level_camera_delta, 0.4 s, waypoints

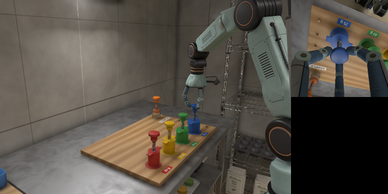R 236 319 1033, 0 100 -1, -72 0 -69, 34, tips 0 -25 146, 22 12 146, -21 12 146. Base. Camera 477, 0 26 97, 100 0 0

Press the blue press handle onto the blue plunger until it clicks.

R500509500500500500486t500515494i481489490m518491492 B500501500
